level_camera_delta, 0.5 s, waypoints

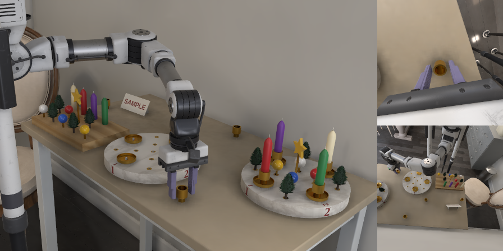R 10 547 942, 1 100 -1, -88 0 -48, 42. Base. Camera 575, 2 37 93, 100 -5 0

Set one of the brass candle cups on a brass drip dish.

R500499500500500500458 B500500500
